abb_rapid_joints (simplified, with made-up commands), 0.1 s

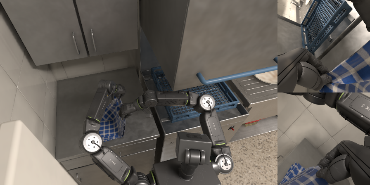R joints 118 7 -87 86 118 -42 -8, 424 212 271, 12 32 -94, 3 95 32, 0, tips 11 30 105, 18 42 105, 3 42 108, -11 39 103, -23 40 92. L joints 135 40 -118 76 -48 69 128, 578 205 270, 27 19 -94, -27 96 11, 0, tips 15 -32 104, 18 -43 106, 3 -38 106, -11 -38 102, -24 -40 92. Torso joints 562. Camera -178 266 1188, 63 -15 -76, -25 -97 -1
T_ROB_R: MoveAbsJ [117.8,6.7,-86.8,85.6,117.8,-41.9,-7.6], v10, fine, tool0;
T_ROB_R: g_MoveTo 0.0;
T_ROB_R: Set_thumb [10.9,29.5,104.6];
T_ROB_R: Set_index [17.9,41.6,105.3];
T_ROB_R: Set_middle [2.6,42.4,107.6];
T_ROB_R: Set_ring [-10.5,39.0,102.6];
T_ROB_R: Set_little [-22.7,40.0,91.9];
T_ROB_L: MoveAbsJ [135.3,40.1,-117.9,75.9,-48.1,68.6,128.2], v10, fine, tool0;
T_ROB_L: g_MoveTo 0.0;
T_ROB_L: Set_thumb [14.6,-32.3,103.8];
T_ROB_L: Set_index [17.9,-43.0,105.8];
T_ROB_L: Set_middle [2.8,-38.4,105.7];
T_ROB_L: Set_ring [-10.9,-38.5,101.9];
T_ROB_L: Set_little [-23.5,-39.7,91.8];
Set_torso [562.1];

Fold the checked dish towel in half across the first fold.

T_ROB_R: MoveAbsJ [116.3,11.1,-88.7,90.9,117.8,-44.6,-8.5], v300, fine, tool0;
T_ROB_R: Set_thumb [19.3,72.7,76.8];
T_ROB_R: Set_index [14.7,17.3,91.2];
T_ROB_R: Set_middle [5.2,25.7,97.5];
T_ROB_R: Set_ring [-10.8,37.7,102.5];
T_ROB_R: Set_little [-22.6,40.0,91.9];
T_ROB_L: MoveAbsJ [132.9,37.2,-119.2,78.7,-46.8,64.6,130.1], v300, fine, tool0;
T_ROB_L: Set_thumb [19.1,-71.1,77.9];
T_ROB_L: Set_index [14.8,-17.3,91.2];
T_ROB_L: Set_middle [5.4,-25.9,97.9];
T_ROB_L: Set_ring [-10.1,-39.0,101.7];
